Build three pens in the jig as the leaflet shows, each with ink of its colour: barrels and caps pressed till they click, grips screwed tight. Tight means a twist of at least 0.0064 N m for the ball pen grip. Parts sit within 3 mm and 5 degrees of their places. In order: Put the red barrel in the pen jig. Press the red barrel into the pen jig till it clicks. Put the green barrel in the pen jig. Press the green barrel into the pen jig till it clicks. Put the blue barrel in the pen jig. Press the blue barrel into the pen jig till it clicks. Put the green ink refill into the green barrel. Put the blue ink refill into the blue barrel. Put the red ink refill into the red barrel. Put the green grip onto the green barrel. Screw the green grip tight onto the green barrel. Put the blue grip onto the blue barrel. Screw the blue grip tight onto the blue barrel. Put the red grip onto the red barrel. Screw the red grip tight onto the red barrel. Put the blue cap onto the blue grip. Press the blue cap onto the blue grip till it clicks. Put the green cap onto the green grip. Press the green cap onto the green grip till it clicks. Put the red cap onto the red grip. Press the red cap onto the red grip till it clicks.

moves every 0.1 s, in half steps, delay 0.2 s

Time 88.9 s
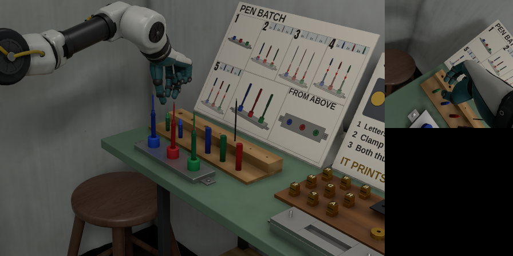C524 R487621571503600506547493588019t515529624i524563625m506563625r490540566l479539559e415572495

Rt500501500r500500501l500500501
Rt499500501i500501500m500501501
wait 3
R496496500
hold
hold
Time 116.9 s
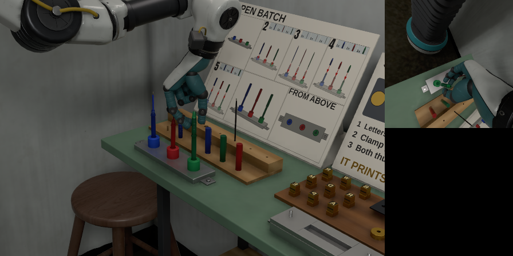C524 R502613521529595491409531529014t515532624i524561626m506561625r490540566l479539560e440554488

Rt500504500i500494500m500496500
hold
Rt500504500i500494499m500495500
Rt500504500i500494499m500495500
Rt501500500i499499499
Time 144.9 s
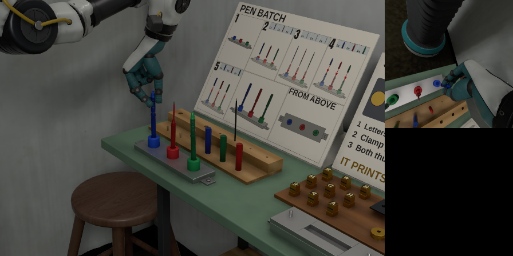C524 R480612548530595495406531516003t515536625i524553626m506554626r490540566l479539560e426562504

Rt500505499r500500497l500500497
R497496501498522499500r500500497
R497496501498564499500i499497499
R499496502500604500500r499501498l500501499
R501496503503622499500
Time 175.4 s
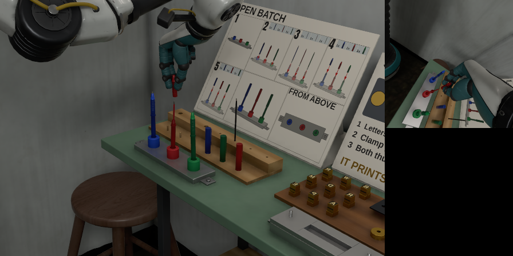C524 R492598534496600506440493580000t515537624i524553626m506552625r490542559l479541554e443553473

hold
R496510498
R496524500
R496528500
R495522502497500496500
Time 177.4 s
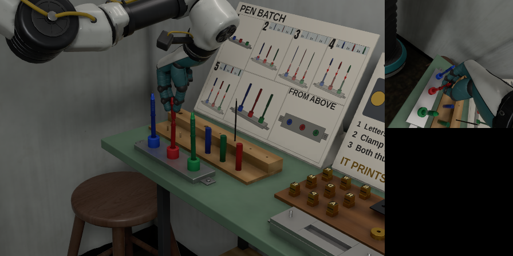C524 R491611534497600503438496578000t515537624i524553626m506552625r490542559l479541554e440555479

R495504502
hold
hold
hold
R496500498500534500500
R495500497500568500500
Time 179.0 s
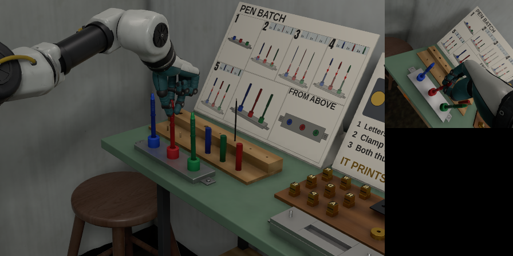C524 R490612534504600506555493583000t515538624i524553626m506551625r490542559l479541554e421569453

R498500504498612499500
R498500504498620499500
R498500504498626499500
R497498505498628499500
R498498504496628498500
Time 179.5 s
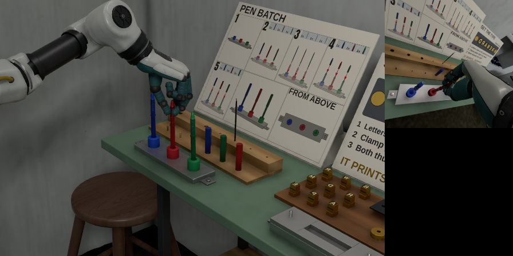C524 R490612534506600501599494510000t515538624i524553626m506551625r490542559l479541554e407579475

R500498504496626498500
R501498503498624499500
R499498502498610499500
R498498499498596499500
R498498499497584501500
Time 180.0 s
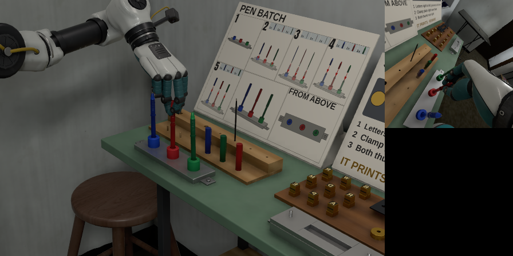C524 R491612535504600495559494419000t515538624i524553626m506551625r490542559l479541554e413570505

R496496498499566502500
R496496498500536500500
hold
hold
hold
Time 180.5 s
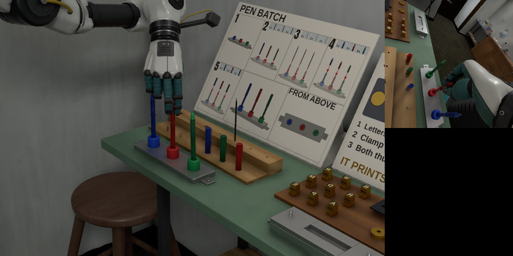C524 R491612535500600493500493400000t515538624i524553626m506551625r490542559l479541554e425552519

Rm500498499
Rt500503499i499499499m500501500r500500501l500500501
Rt500499500i500504500m500505501r500500502l500500502
Rt500496500i499507499m500509500l500498505
Rt500495500i500508500m500509500r500497504
Ri499506500r500498504
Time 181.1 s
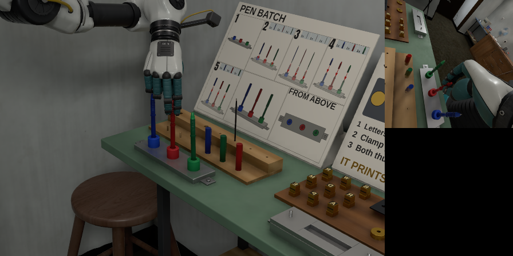C524 R491612535500600493500493400001t515538624i524554626m506553625r490541560l478541555e425552519

Ri500502500l501500502
hold
R496496498500498500500i500499500m500499500r500501501
R496496498502478501500
R496496500506454501500
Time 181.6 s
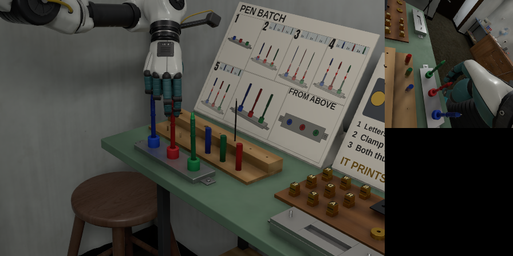C524 R491613535500600493500493400014t515533624i524561625m506562625r490539565l479539560e425552519

R494496499508436502500
R495496497508426502500
R497496496509410504500
R497496496510394507500
R499496497509382509500
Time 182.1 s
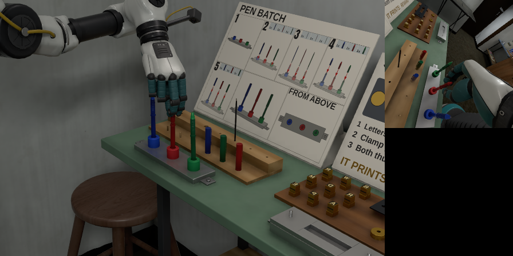C524 R490613535500600498543498410013t515533624i524561625m506561625r491540566l479539560e417565509

R499496497507380510500
R501496498506378511500
R500496500503380512500
R500496500502378514500
R499498502498380514500
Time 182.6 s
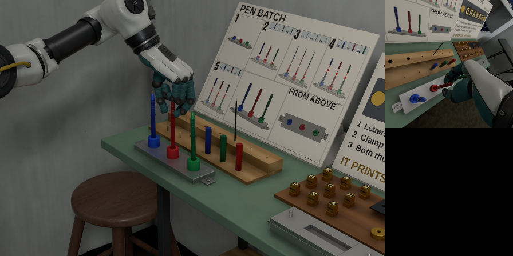C524 R490612534491600500598509485013t515533624i524561625m506561625r491540566l479539560e411576486

R499496502496380514500
R500496504494380513500
R500496504492382512500
R497496505489384508500
R496496505489384506500
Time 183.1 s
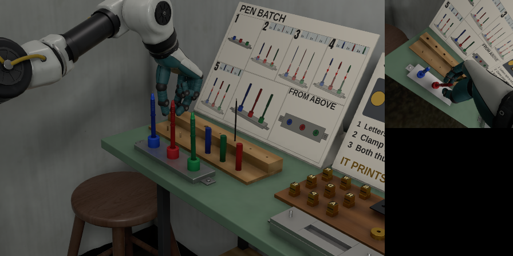C524 R490612534488598484564520574013t515533624i524561625m506561625r491540566l479539560e422571470

R496496503489384504500
R495496502490384502500
R493496501492382498500
R494496499496378498500
R493496497498378499500
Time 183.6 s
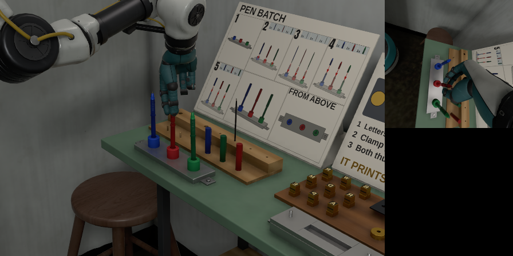C524 R491612534508595471475530592013t515533624i524561625m506561625r491540566l479539560e431564479

R494496495500380500500
R494496495500384500500
R497496496499424502500
R498496499499466502500
R498496499
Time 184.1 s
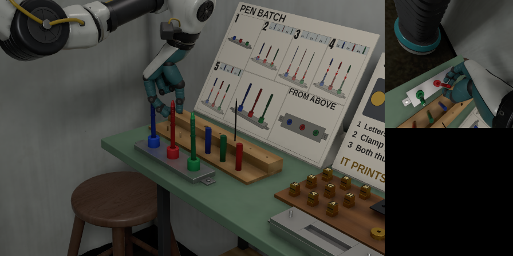C524 R490612534529595491410531529013t515533624i524561625m506561625r491540566l479539560e433560492

hold
hold
Rt500504500i500495500m500496500
hold
Rt500504500i500495500m500496500
Rt500504500i500495500m500496500
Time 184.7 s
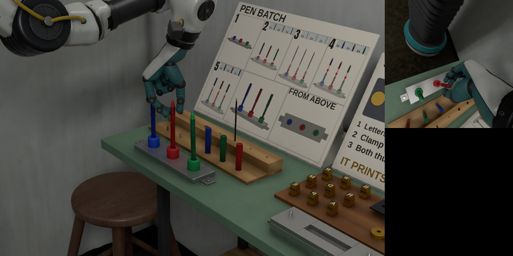C524 R491612534529595492408530523012t515533624i524560625m506560625r491540566l479539560e434559495

Rt500499500i500495500m500496500
Ri500500499m500496500
Rt500503499i499498499m500500499
Rt501509498i499497499m500499499r499500498l500500498
Rt500508498m500500499r500500497l500500497
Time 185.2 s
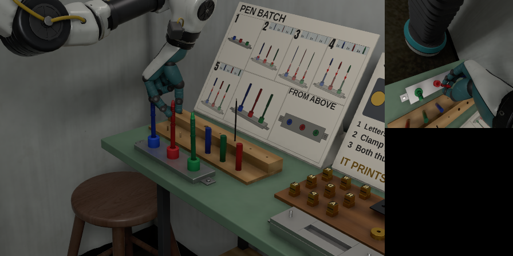C524 R491612534529595492408530523004t515535625i524554626m506554625r491540566l479539560e434559495

Rt500505499i500497499
R497496501501526498500r500500497l500500498
R499496502499568497500m500498499r500501498l500501498
R499496502499606497500
R501496503500620500500
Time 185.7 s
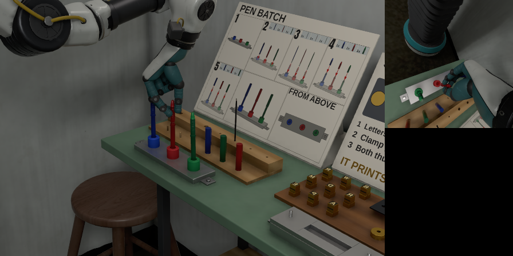C524 R491612535529595491409531527002t515537624i524554625m506555625r490540563l479539557e434559494

R501496503502624501500t500505498i499497499r499501499l500500499
R502496501503624499500
R502496501501624498500r500501498l500500499
R501496498501624498500
R501496498500624500500r500500499l501501499
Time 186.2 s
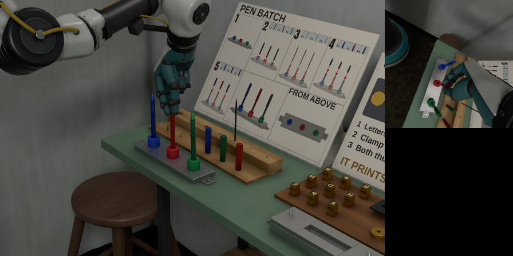C524 R491612534510595470470531590002t515537624i524554625m506555625r490541560l478540555e432563482

R501496498500622500500
R501496498500622500500
R501496498499628497500
R500496496499628497500
R500496496498630499500
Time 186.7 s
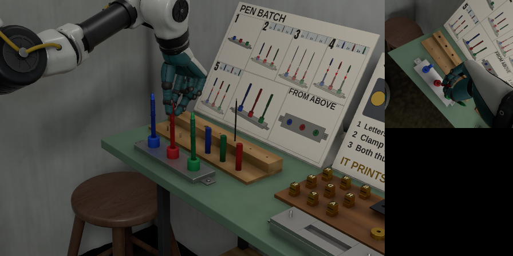C524 R491612534479595476561531573002t515538624i524554625m506555625r490542559l479541554e426569477

R498496495500630500500
R497496496500630500500
R495496496498630499500
R495496496497630501500
R493496497497630501500
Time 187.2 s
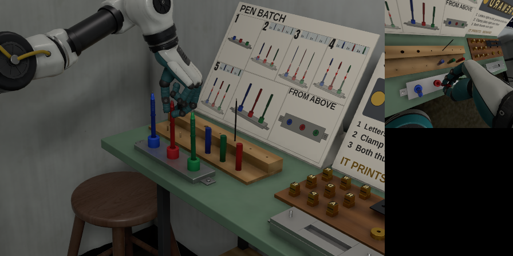C524 R491613534470595507593531481002t515538624i524554625m506555625r490542559l479541554e420572484

R493496497500628500500
R492496498500622500500
R495496497500582500500
R496496500499536502500
Rt501504499
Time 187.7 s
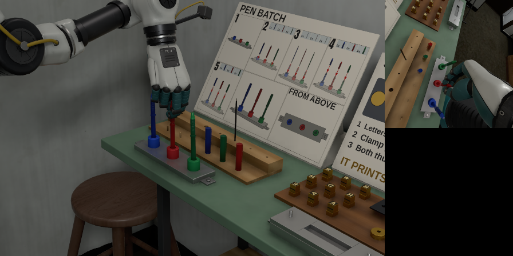C524 R491613534492595530527531409002t515538624i524554625m506555625r490542559l479541554e422568496

hold
Rr500500501l500499501
Rt500503500i499498500m500499500
Rt500500499i499502500m500502500r500499503l500500502
Rt500497500i500506500m500505500r500499505l500500502
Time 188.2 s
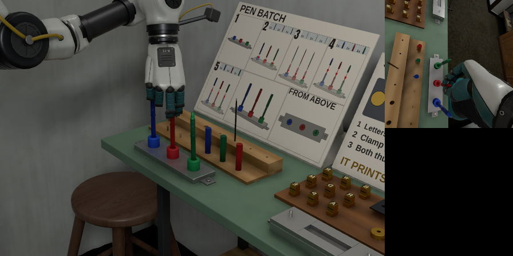C524 R491613534496595531512531406002t515537624i524554625m506555625r490542559l479541554e423566498

Rt500496500i501509500m500506500r500499505
Rt500496501i500506500r500499503l500500502
Ri500502500r500500502
R498496499500474500500t500499500l500500502
R500496500500428500500
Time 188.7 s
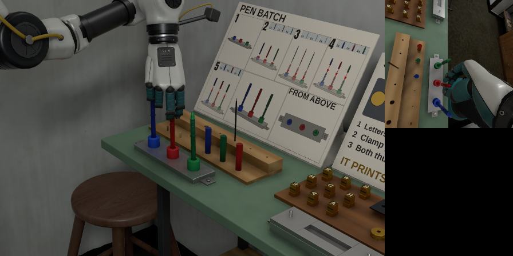C524 R491613535496595531512531406012t515534624i524562626m506561625r490540565l478540557e423566498

R502496501500390500500
R502496501501374498500l501499501
R501496503501372498500
R501498503500372500500
R500496504500370500500
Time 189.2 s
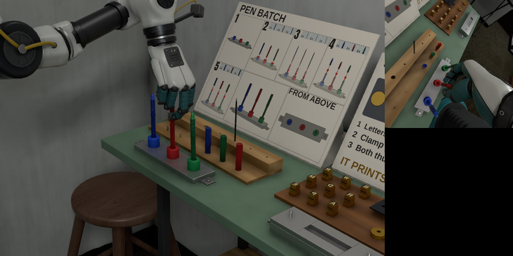C524 R491613535479595523564531430013t515533624i524561626m506561625r490540566l478540559e421570492

R497496505501370498500
R496496505501372498500
R494498504500372500500
R496496505500372500500
R494496504502374501500
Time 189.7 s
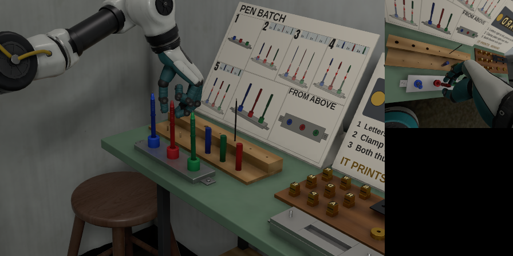C524 R490613534470595492592531524013t515533624i524561626m506561625r490540566l479539559e422571480

R494496504502376501500
R493496501502378501500
R493496501500376500500
R494496499500378500500
R494496499500378500500
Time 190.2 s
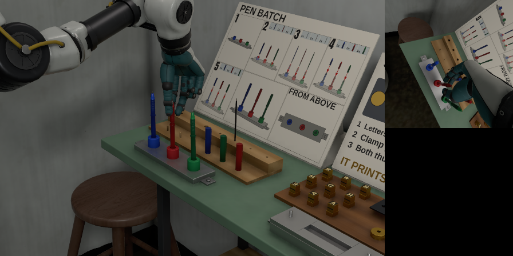C524 R490613534492595470525531592013t515533624i524561626m506561625r490540566l479539559e428567478

R492496498501376503500
R493496497499376502500
R495496496500376500500
R495496496500384500500
R495496497500422500500
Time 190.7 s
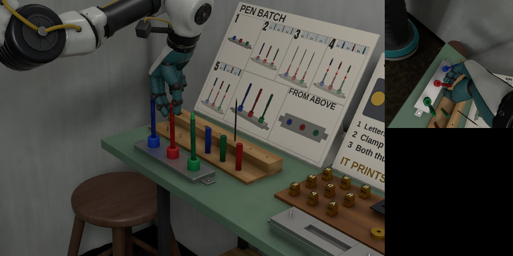C524 R491613534521595477434531568013t515533624i524561626m506561625r490540566l479539559e433561488

R496496500500466500500
hold
hold
hold
Rt500505500i500494500m500496500
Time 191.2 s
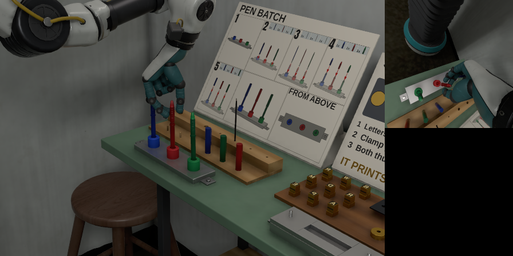C524 R491613535530595493408531523013t515533624i524561626m506561625r490540566l479539559e433559495

hold
Ri500494499m500495500
Rt500504500i499493499m500495500
Rt500504500i499499500m500495500
Rt500502499i499499499m500500499
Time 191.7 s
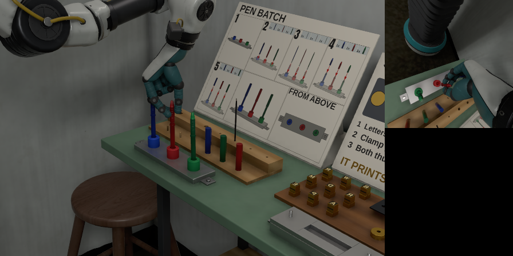C524 R491613535530595492408531524004t515537624i524556626m506557625r490540566l479539559e433559495

Rt501506498i499498499m500499499r500500498l500500498
Rt500504498m500500499r500500497
Rt500505498m500498499l500500497
Rt500504499r500500497
R498496499500524500500l500501498
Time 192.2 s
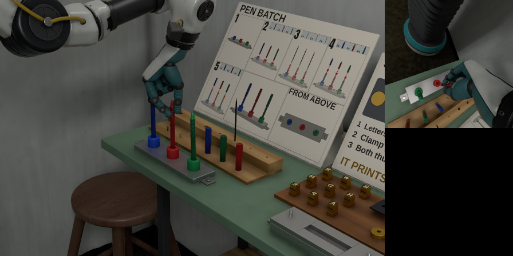C524 R491613535530595492408531524003t515538624i524555626m506556625r490540564l479539558e433559495

R497496501500568500500
R499496502500606500500r500501498
R501496503500620500500
R502496501500624500500t500505498i499497499m500497499
R502496501501624498500i499496499l501500499
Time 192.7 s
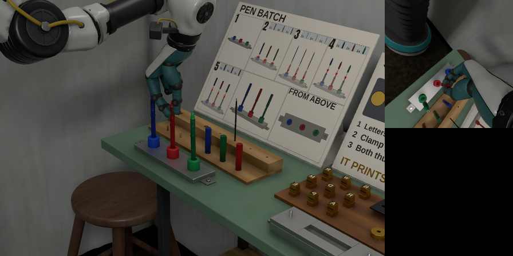C524 R491613534523595479429531563003t515538624i524555626m506556625r490541561l478540555e433560490

R502496501501624498500r500501499
R502496501501624498500
R503496499500624500500l500500499
R501496498500624500500
R502496496500622500500
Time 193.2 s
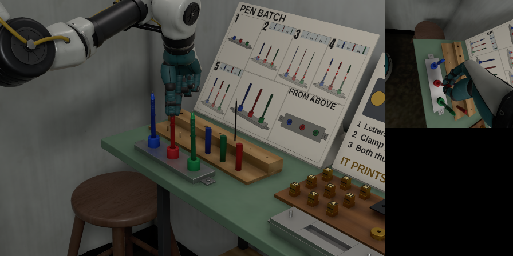C524 R491613534494595469518531593002t515538624i524554626m506556625r490542560l479540554e430566478

R500496496499626497500
R500496496498628499500
R497496496498630499500
R497496496500630500500
R495496496500628500500
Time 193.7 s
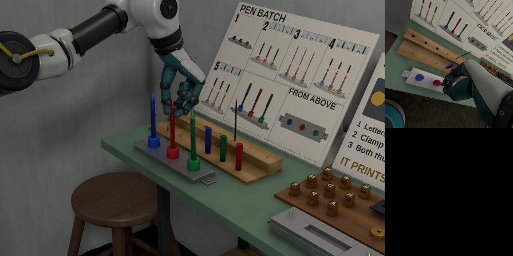C524 R491613534470595490590531531002t515538624i524554626m506556625r490542560l479540554e423571478

R495496496500630500500
R495496496497630501500
R495496497497630501500
R493496497499630502500
R492496498500622500500
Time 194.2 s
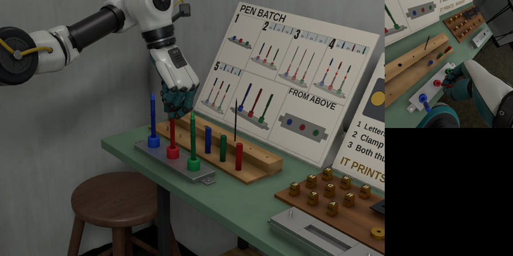C524 R491613534477595522569531435002t515538624i524554626m506556625r490542560l479540554e420571489

R494496499500582500500
hold
Ri500497499m500498499
R496494498499500502500t499504499i500498499
Rl500500501
